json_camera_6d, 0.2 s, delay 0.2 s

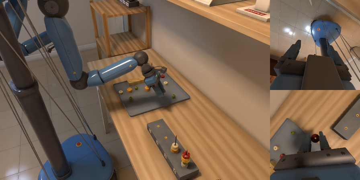R 143 16 1098, 51 77 39, -32 59 -74, 29. L -479 -184 1419, 4 80 60, 60 46 -65, 94. Base. Camera 816, -4 -80 -60
{"right": {"position": [0.143, 0.016, 1.098], "rotation": [0.797, -0.258, -0.545, -0.319, 0.587, -0.744], "gripper": 0.029}, "left": {"position": [-0.479, -0.184, 1.419], "rotation": [0.797, -0.387, 0.463, 0.602, 0.459, -0.653], "gripper": 0.094}, "base": [0.000, 0.000, 0.000]}

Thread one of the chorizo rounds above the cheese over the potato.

{"right": {"position": [0.117, 0.064, 0.986], "rotation": [0.665, -0.103, -0.740, -0.609, 0.498, -0.617], "gripper": 0.028}, "left": {"position": [-0.479, -0.184, 1.419], "rotation": [0.797, -0.387, 0.463, 0.602, 0.460, -0.653], "gripper": 0.094}, "base": [0.000, 0.000, 0.000]}
